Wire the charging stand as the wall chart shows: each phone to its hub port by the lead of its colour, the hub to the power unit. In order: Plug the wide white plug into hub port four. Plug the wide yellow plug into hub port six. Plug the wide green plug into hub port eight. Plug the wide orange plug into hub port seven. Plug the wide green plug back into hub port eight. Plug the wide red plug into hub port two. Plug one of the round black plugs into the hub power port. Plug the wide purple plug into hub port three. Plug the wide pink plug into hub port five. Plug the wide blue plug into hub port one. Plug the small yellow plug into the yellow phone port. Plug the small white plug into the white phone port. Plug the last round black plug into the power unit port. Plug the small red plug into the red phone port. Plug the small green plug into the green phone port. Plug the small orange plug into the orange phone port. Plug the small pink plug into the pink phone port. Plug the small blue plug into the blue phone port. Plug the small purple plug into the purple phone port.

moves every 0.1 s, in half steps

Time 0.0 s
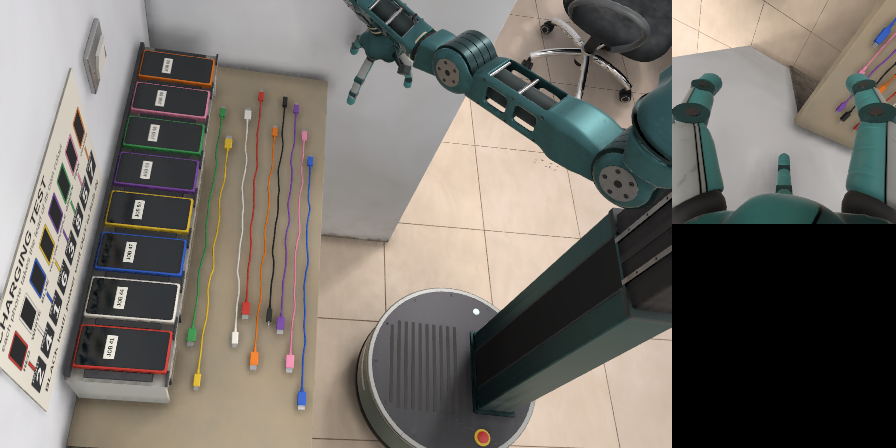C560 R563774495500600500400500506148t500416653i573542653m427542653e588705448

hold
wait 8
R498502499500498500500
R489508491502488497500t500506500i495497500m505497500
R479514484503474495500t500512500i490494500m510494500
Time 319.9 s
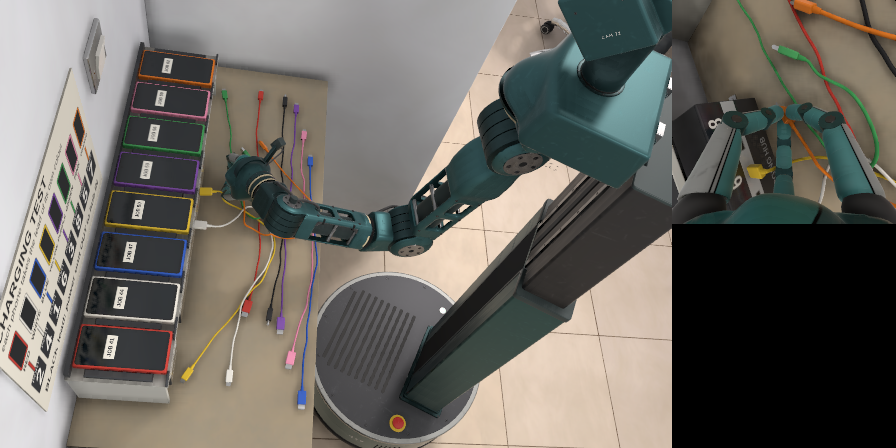C560 R491800437467580550544559433007t500490652i510506652m489507653e581780402

R475504527513466513500m504498498
R480508520515464514500i496498498
R483510515515464517500
R489512510516466520500i497498499
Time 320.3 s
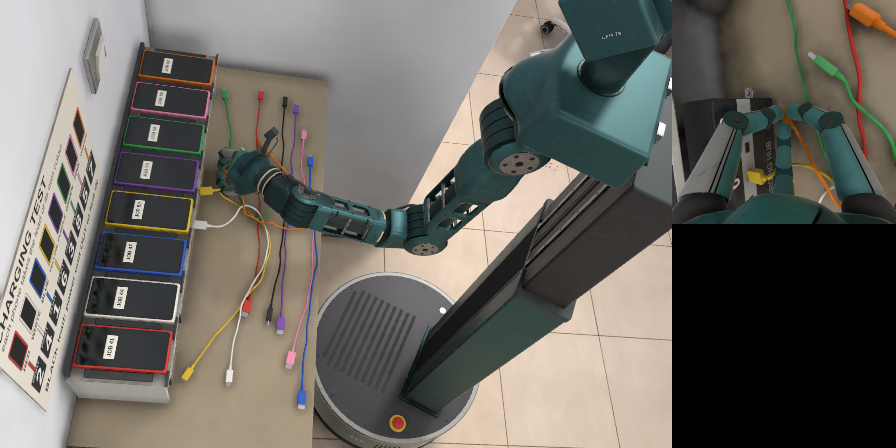C560 R486800441447571547553571453007t500490652i510506653m488507653e591782404

R492514505514470519500m503498499
R497514501512480515500t500500499i498499499
R499512497508488510500t500500499
R501510498504494505500t500500501
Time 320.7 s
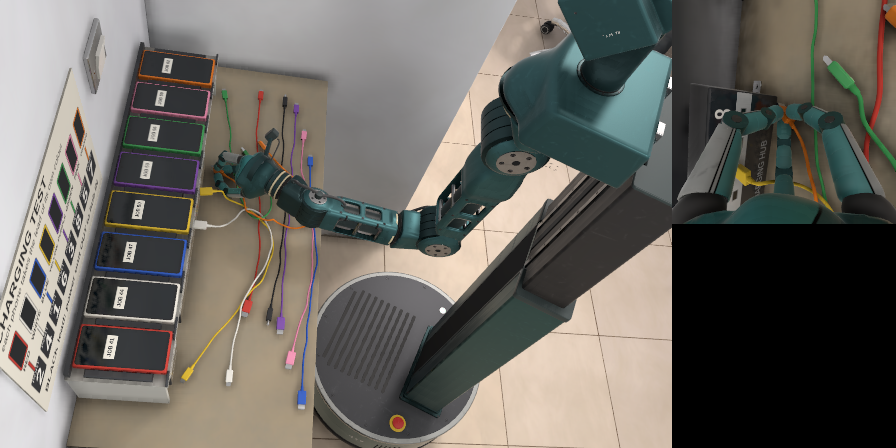C560 R485803441433561542551579468007t500490652i510506653m488507653e598782404

R500506500t500500501
hold
hold
hold
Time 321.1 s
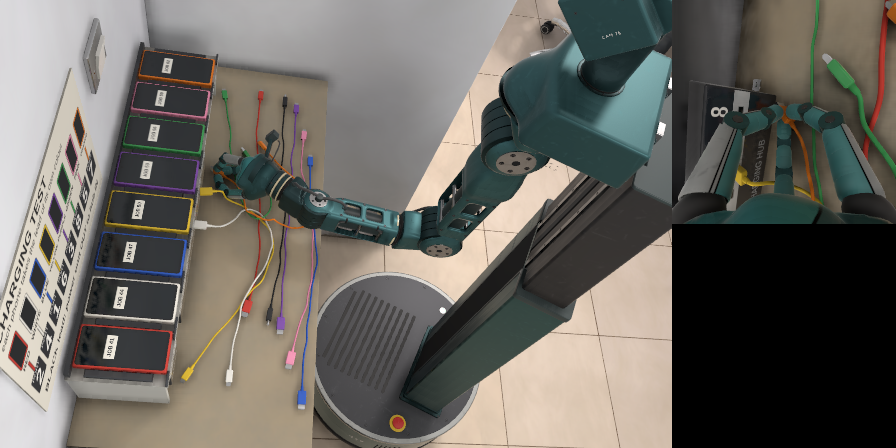C560 R485804441432560542551580468007t500490653i510506653m488507653e599782404

hold
Rt500499500i499500499m501499499
Rt500496500i502501499m499501499
Rt500494500i504502500m497502499
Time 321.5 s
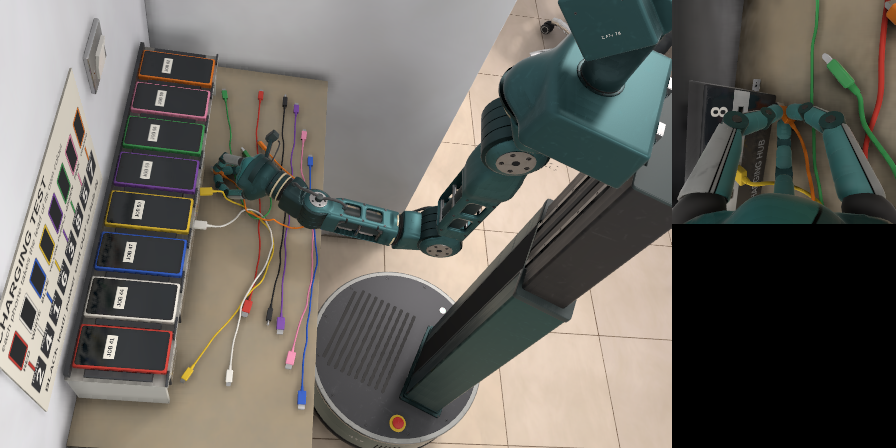C560 R485804441432560542551580468009t500489653i511506653m488507653e599782404

Rt500494500i504502500
Ri504502500
Ri504502500
hold
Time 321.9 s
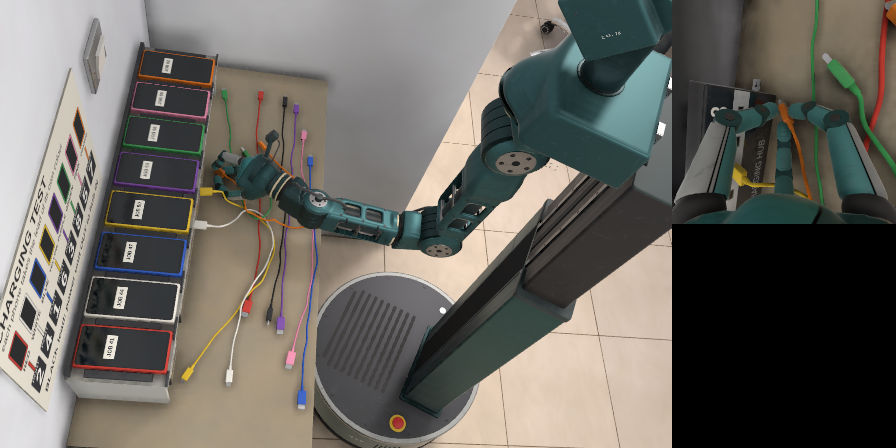C560 R485804441432560542551580468016t500483653i513508652m485508652e599782404

Ri504502501
hold
hold
R500500500i503502502
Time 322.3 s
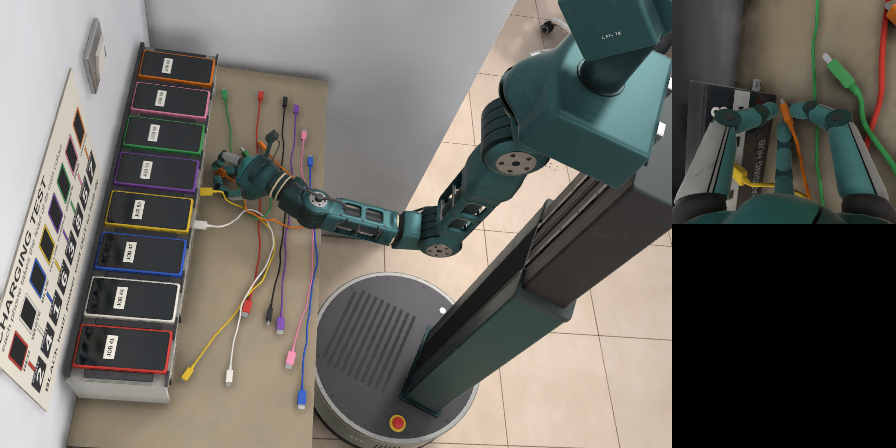C560 R485804441432560542551580469018t500483653i515508652m485509652e598782404

R500496500
R500492500
R500490500498498499500
R500490500i499500500
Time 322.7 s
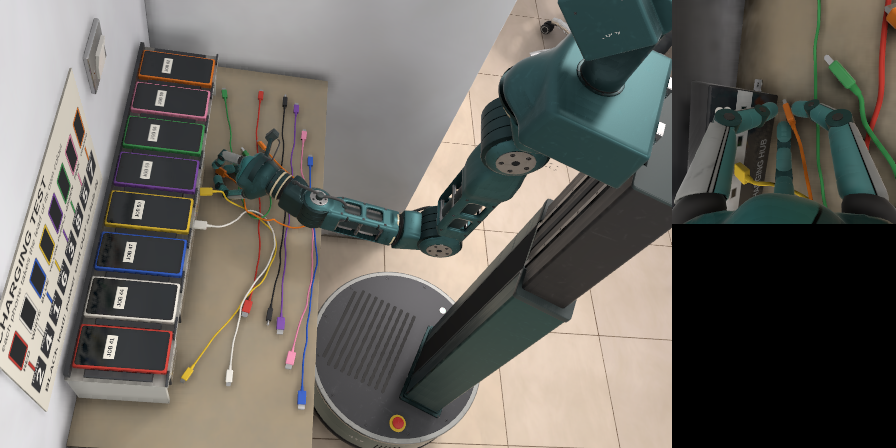C560 R485803441432560542552580468020t500483653i517510653m485509652e599782404

Ri498499499
R500500500
Ri498499499
hold
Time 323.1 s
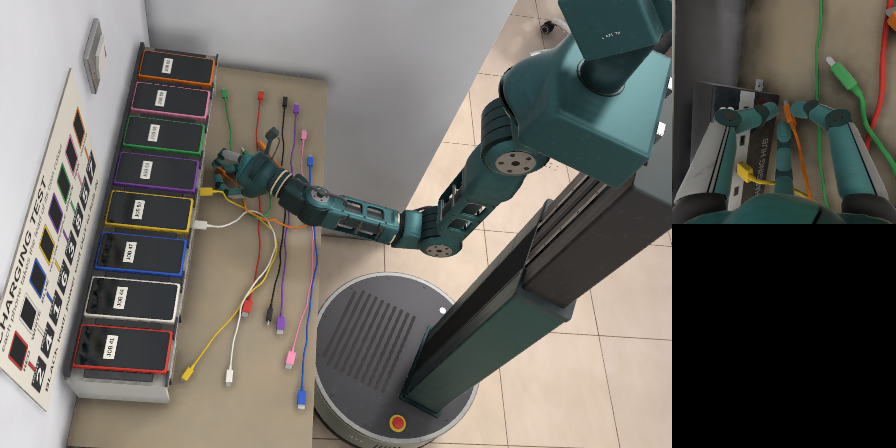C560 R485802441432561541552580468018t500483653i516509653m485509652e599782404

hold
hold
R500498500t500501500
R500490500t500502499i497499499m502499499
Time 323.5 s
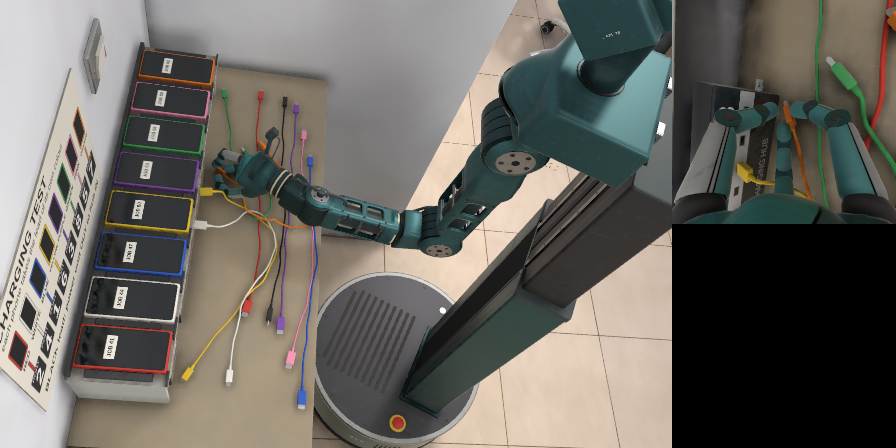C560 R485802441432561541552580468018t500483652i515509652m485509652e599782404

R500484500503504499500t500506498i493496497m507496497
R500488496517520499500t500501499i498499499m502499499
R499492487530536498500t500504498i495497497m505497497
R492492483532530494500t500498501i503501502m497501502
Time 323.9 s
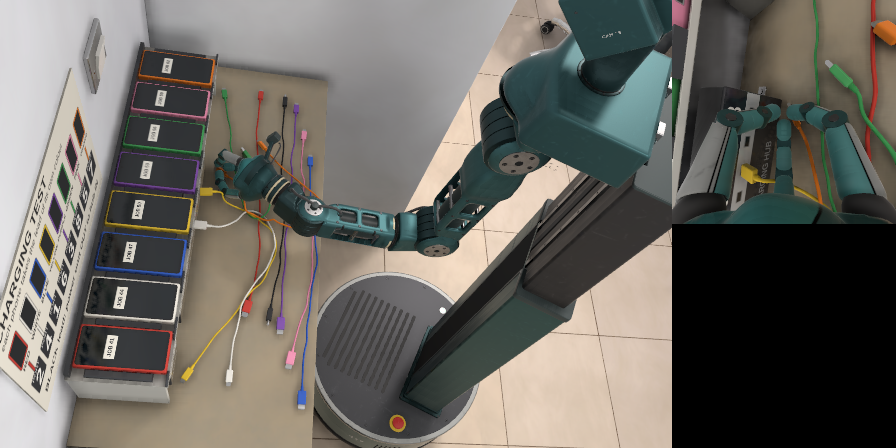C560 R485799441439556557548583471009t500486651i511506651m489506650e595782403

R486494484525512487500
R489502491513502487500m495503503
R495506497t500499501m496502502
R497508501
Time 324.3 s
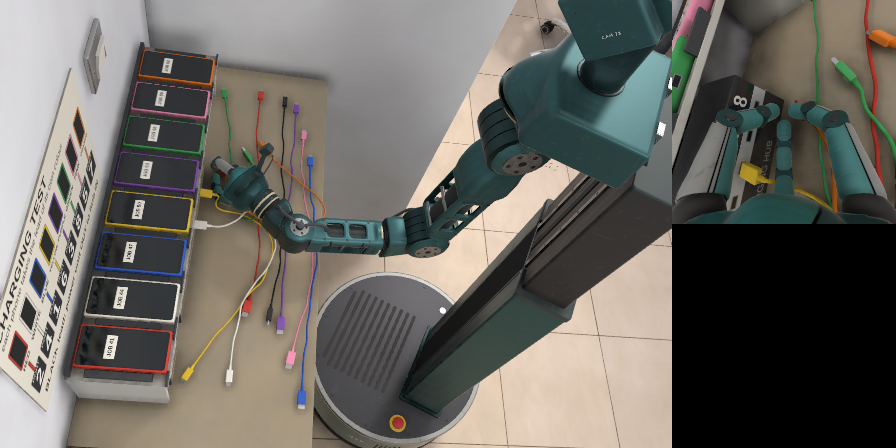C560 R484799439446552566552582478014t500485652i513508653m486508653e590781402

R497508501
R497508501
R498508499
hold
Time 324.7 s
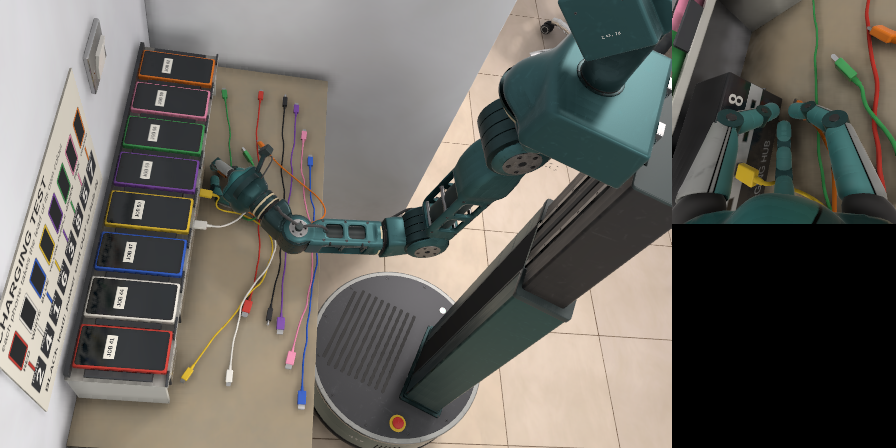C560 R483801439446552566552582478015t500485653i513508653m485508653e590781402

Rm500500501
Rm501500500
hold
hold
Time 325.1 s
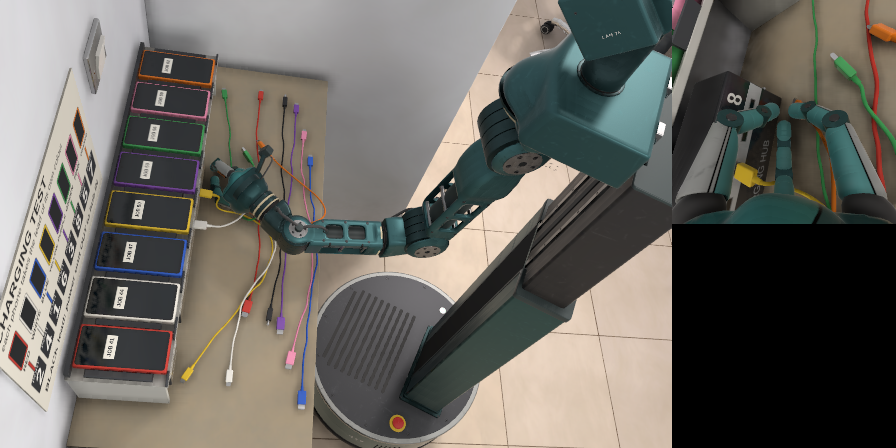C560 R483801439446552566552582478015t500485653i513508653m486508653e590781402

Rm501500499
hold
hold
hold
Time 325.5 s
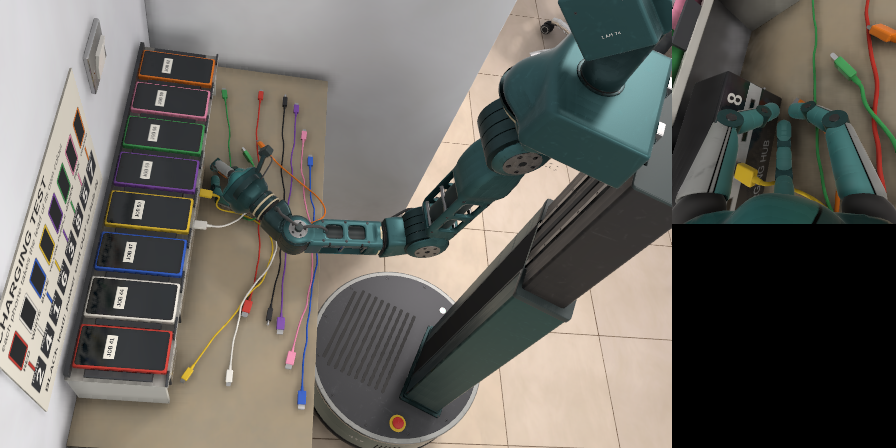C560 R483801439446552566552582478014t500485653i513508653m487508652e590781402

R506496509489496495500t500495500i504502500m495503500
R514492516476492489500t500493500i506504500m492504500
R517494518472488489500m492505500
R515498517474488488500
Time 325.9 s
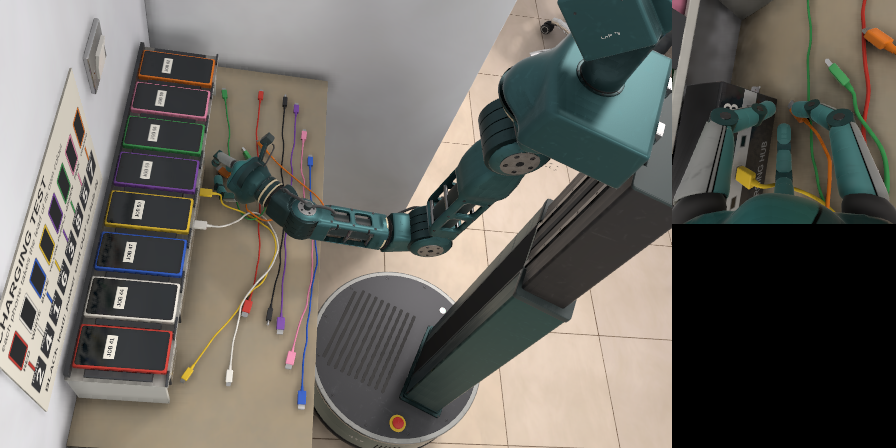C560 R486800441446564555559575470026t500479653i518510652m481511652e593782403

R508502510484492492500m499501500
R502506501m501499500
R501508498m502499500
hold
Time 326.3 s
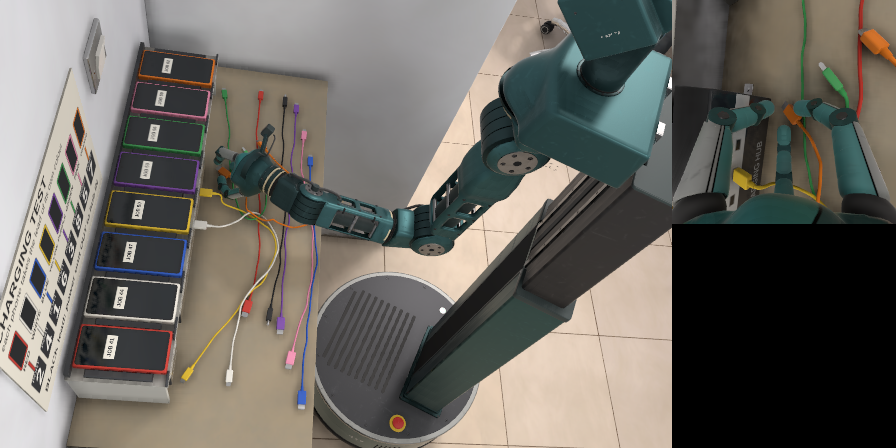C560 R487801442447569548562571467029t500478653i519511653m480512652e594782404

hold
hold
R502504501499504509500
R504510500501508517500
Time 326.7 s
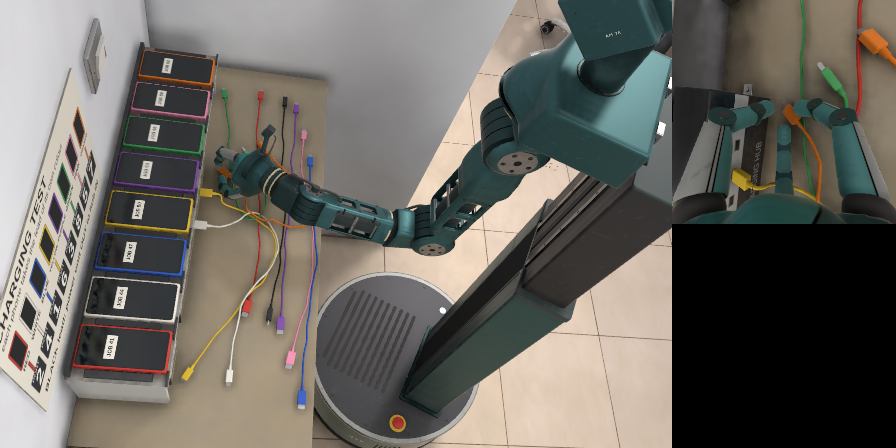C560 R487802442446568549560572466028t500478653i519511653m480511652e595782404

R507510500503506518500
R503508499502500516500
R503508499500498512500
R502508501499500509500
